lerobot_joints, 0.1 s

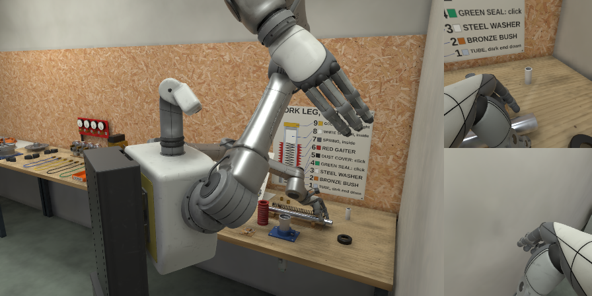R joints 137 14 47 113 -124 -102 11, 194 -425 684, 74 -5 -67, -39 -84 -37, 104, tips 9 -10 133, 25 112 135, 7 113 135, -11 113 131. L joints 75 36 -89 57 -127 33 -76, 839 116 49, 26 -46 -85, -87 -49 1, 28, tips 14 -20 134, 16 -81 135, 7 -47 80, -11 -43 71. Torso joints 693. Base. Camera -250 -771 741, 50 83 -26, 86 -51 0
{"right_j1.pos": 137.0, "right_j2.pos": 13.8, "right_j3.pos": 46.9, "right_j4.pos": 112.8, "right_j5.pos": -123.5, "right_j6.pos": -101.5, "right_j7.pos": 11.1, "right_grip.pos": 100, "right_thumb_x.pos": 8.8, "right_thumb_y.pos": -10.0, "right_thumb_z.pos": 133.1, "right_index_x.pos": 24.9, "right_index_y.pos": 112.2, "right_index_z.pos": 134.9, "right_middle_x.pos": 6.5, "right_middle_y.pos": 112.7, "right_middle_z.pos": 135.3, "right_ring_x.pos": -11.4, "right_ring_y.pos": 113.1, "right_ring_z.pos": 131.3, "left_j1.pos": 75.2, "left_j2.pos": 36.1, "left_j3.pos": -88.9, "left_j4.pos": 57.1, "left_j5.pos": -127.4, "left_j6.pos": 32.5, "left_j7.pos": -75.9, "left_grip.pos": 27, "left_thumb_x.pos": 13.5, "left_thumb_y.pos": -19.9, "left_thumb_z.pos": 134.0, "left_index_x.pos": 16.0, "left_index_y.pos": -81.5, "left_index_z.pos": 135.4, "left_middle_x.pos": 6.7, "left_middle_y.pos": -46.9, "left_middle_z.pos": 80.2, "left_ring_x.pos": -10.9, "left_ring_y.pos": -43.4, "left_ring_z.pos": 71.3, "t1.pos": 693.3, "forward.pos": 0.0, "left.pos": 0.0, "turn_left.pos": 0.0}

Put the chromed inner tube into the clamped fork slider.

{"right_j1.pos": 137.1, "right_j2.pos": 13.8, "right_j3.pos": 46.9, "right_j4.pos": 112.8, "right_j5.pos": -123.5, "right_j6.pos": -101.5, "right_j7.pos": 11.1, "right_grip.pos": 100, "right_thumb_x.pos": 8.8, "right_thumb_y.pos": -9.9, "right_thumb_z.pos": 133.1, "right_index_x.pos": 24.9, "right_index_y.pos": 112.2, "right_index_z.pos": 134.9, "right_middle_x.pos": 6.5, "right_middle_y.pos": 112.7, "right_middle_z.pos": 135.4, "right_ring_x.pos": -11.4, "right_ring_y.pos": 113.1, "right_ring_z.pos": 131.4, "left_j1.pos": 74.7, "left_j2.pos": 34.7, "left_j3.pos": -88.9, "left_j4.pos": 55.4, "left_j5.pos": -128.2, "left_j6.pos": 32.1, "left_j7.pos": -75.5, "left_grip.pos": 27, "left_thumb_x.pos": 13.4, "left_thumb_y.pos": -19.9, "left_thumb_z.pos": 134.0, "left_index_x.pos": 16.0, "left_index_y.pos": -81.1, "left_index_z.pos": 135.5, "left_middle_x.pos": 6.6, "left_middle_y.pos": -46.7, "left_middle_z.pos": 80.5, "left_ring_x.pos": -10.6, "left_ring_y.pos": -43.4, "left_ring_z.pos": 71.5, "t1.pos": 693.4, "forward.pos": 0.0, "left.pos": 0.0, "turn_left.pos": 0.0}
